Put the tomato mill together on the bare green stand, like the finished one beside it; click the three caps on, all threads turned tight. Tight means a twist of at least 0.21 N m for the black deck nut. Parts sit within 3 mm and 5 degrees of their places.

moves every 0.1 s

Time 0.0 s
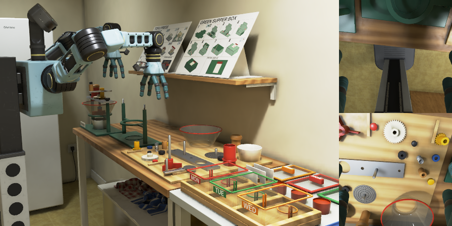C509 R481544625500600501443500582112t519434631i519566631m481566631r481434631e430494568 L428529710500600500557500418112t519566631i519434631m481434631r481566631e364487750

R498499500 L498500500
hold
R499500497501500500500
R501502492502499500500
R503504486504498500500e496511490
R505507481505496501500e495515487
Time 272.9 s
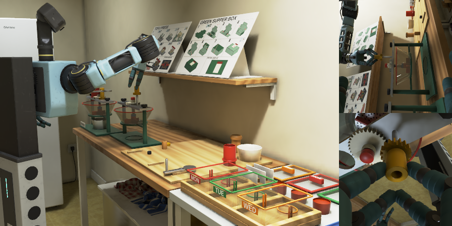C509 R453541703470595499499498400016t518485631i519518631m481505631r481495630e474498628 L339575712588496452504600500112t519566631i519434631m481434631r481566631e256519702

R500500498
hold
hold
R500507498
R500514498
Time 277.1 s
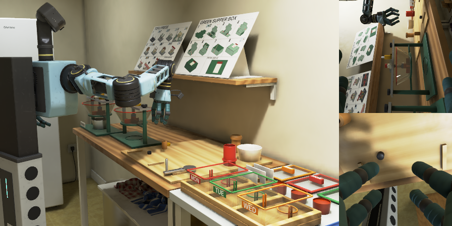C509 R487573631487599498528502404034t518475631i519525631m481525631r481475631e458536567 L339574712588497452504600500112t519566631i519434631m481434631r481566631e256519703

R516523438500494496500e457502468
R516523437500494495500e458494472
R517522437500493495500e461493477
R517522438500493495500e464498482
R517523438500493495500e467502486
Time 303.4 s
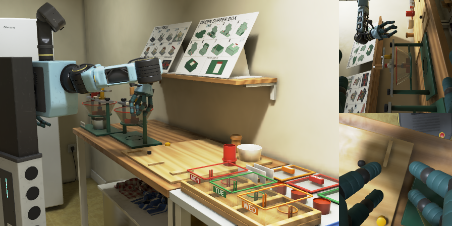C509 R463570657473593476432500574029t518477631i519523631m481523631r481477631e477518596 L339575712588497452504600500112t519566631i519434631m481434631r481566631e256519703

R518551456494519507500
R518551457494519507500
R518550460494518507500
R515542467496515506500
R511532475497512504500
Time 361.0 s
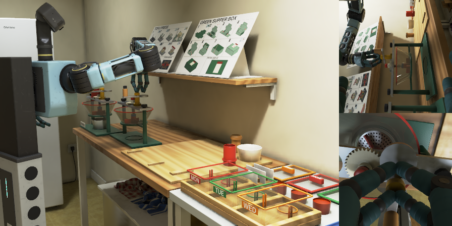C509 R461546705499600500558501419000t518494632i519507632m481506630r481493630e477508632 L339575712588496452504600500112t519566631i519434631m481434631r481566631e256519702

R500500499m500497499
R500496499
hold
R500496498i500495497
hold
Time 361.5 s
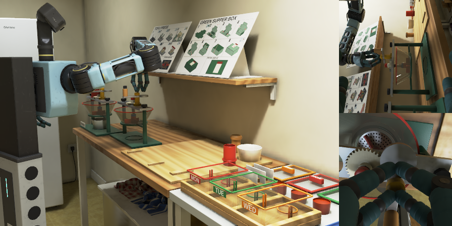C509 R461545705499600500558500418000t518494631i519506631m481506630r481493630e477507632 L339575712588496452504600500112t519566631i519434631m481434631r481566631e256519702

hold
Rt500503499
R501499499t500502499i500495498m500497499r500503499
R503495498500497500500t500497499i500501499m500502500r500498500
R506490495500493500500t500488500i500511500m500511501r500490501
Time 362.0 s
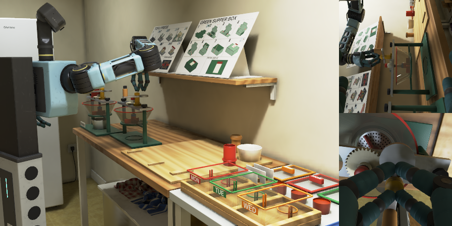C509 R462544705500600500559500420000t518492631i519507631m481507630r481492630e477507632 L339575712588496452504600500112t519566631i519434631m481434631r481566631e256519702

R514488489500482500500t500483500i500517500m500516501r500485501
R522490484500472500500m500515501
R525495480500464500500m500509500
R523501478500461500500t500498500
R516508477500459500500i500501500
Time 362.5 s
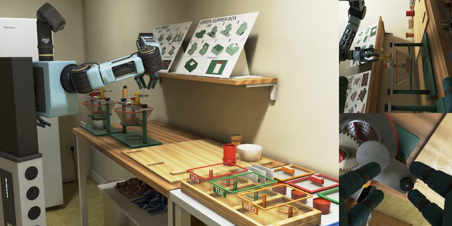C509 R470542698500600500589501454030t518477631i519523631m481523631r481478631e478508626 L339575712588496452504600500112t519566631i519434631m481434631r481566631e256519702

R507515476500459500500e505511477
R499521476500458499500t500501500e504511476
R492526476500459499500m500499500e503511475
R489528476499460500500t500501500i500499500
R489527477499462500500
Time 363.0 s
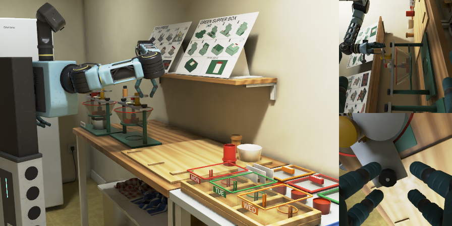C509 R469552688501600500599499513029t518478631i519523631m481522631r481477631e480514616 L339575712588496452504600500112t519566631i519434631m481434631r481566631e256519702

R491522481500469501500
R493516486500477501500
R496509492500487501500
hold
hold
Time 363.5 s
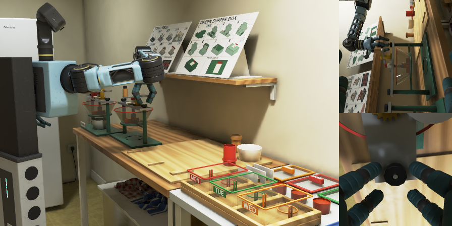C509 R467557684500600500592500539028t518478631i519522631m481522631r481477631e480517610 L339575712588497452504600500112t519566631i519434631m481434631r481566631e256519702

hold
R499504499t500501500i500499500r500501500
R499508499t500507498i500489497m500489497r500512497
R499512500t500503500i500497500m500497500r500503500
R500511500t500508498i500488496m500487496r500513496
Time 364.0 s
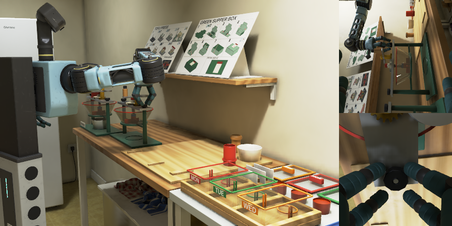C509 R467560684500600500592500539019t518482630i519517630m481517630r481483630e480518610 L339575712588497452504600500112t519566631i519434631m481434631r481566631e256519702

R500508500t500502501i500499501m500498501r500502501
Rt500503501i500498501m500498501r500503501
Rt500502501i500500502m500500502r500501502
Rt500504501i500498501m500497501r500503501
Rt500504500i500497500m500496500r500505500
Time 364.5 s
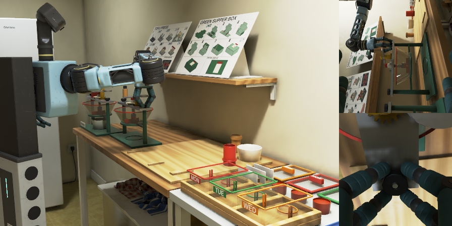C509 R467562684500600500592500539010t518487631i519513631m481512631r481488631e481519610 L339575712588497452504600500112t519566631i519434631m481434631r481566631e256519702

Rt500505500i500496500m500495500r500505500
Rt500506500i500496500m500495500r500506500
Ri500496501m500495500r500506500
Rt500506499i500496500m500494499
Rt500505499i500495500m500494499
Rt500508496i500489495m500488495r500513494
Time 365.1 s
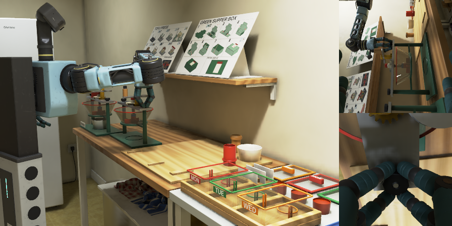C509 R467562684500600500592500539000t519493632i519509632m481509632r481492633e481519610 L339575712588496452504600500112t519566631i519434631m481434631r481566631e256519702

Rt500520488i500471482m500470481r500531480
Rt500530479i500459466m500458465r500543463
R500499499500504500500t499529478i500459462m500457460r500545458
R499498499500523500500t498525482i500460464m500463465r500542460
R499498499500542500500i500459463
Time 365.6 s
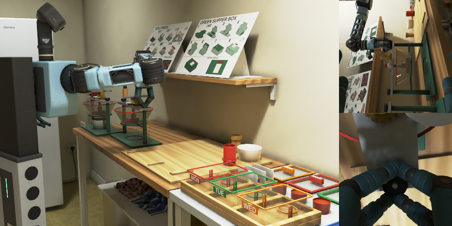C509 R467562684500600500595500532000t521500628i519505630m481501629r481496631e481519610 L339575712588497452504600500112t519566631i519434631m481434631r481566631e256519702

R499498499500539500500
R499499499500523500500t497525482m500461464
Ri500459462m500460463
hold
R496499500t498523483i500458461
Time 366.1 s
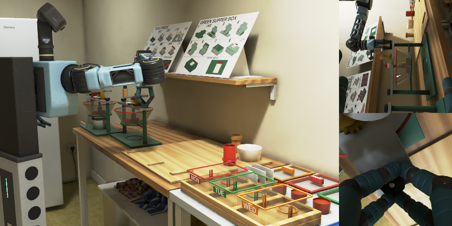C509 R468562684500600500600500498000t520501627i519507632m481504630r481496631e481519610 L339574712588497452504600500112t519566631i519434631m481434631r481566631e256519702

R496499500500503500500i500457460r500542459
R496499500500514500500
R496499500500524500500e500497500
R496499500500522500500e499495501
R497499501500513500500e500496501 Le501499502
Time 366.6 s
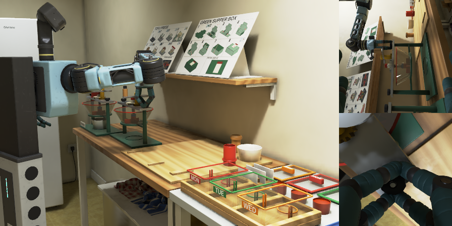C509 R468562684500600500598500478000t521501627i519508632m481504630r481496632e480518609 L339574712588497452504600500112t519566631i519434631m481434631r481566631e256519702

hold
R498499501500502500500
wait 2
Ri500457461m500460464r500542459
Rt498514490i500466474m500470477r500533473
Rt498495500i500491492m500494495r500507492
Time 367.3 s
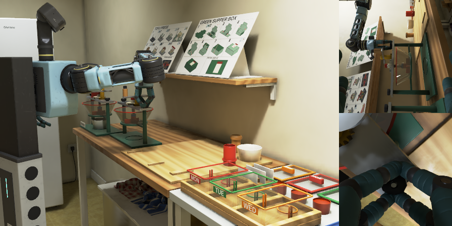C509 R468562684500600500597500474000t521500627i519508632m481504630r481496632e480518610 L339574712588497452504600500112t519566631i519434631m481434631r481566631e256519703

Rt498481504i500511499m500514501r500486499
Rt498480504i500515500m500516502r500484500
Rt498479504i500517502r500483501
Rt498484503i500509501r500482502
Rt498490501i500503500r500486501
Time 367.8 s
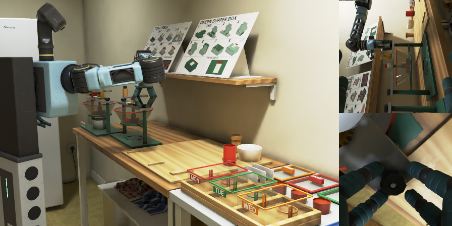C509 R467562684500600500596500473028t519477631i519521631m481519631r481481631e480518610 L339574712588497452504600500112t519566631i519434631m481434631r481566631e256519703

Rt499500500r500497500
Rt500504500i500499500r500502500
hold
R500500498
hold
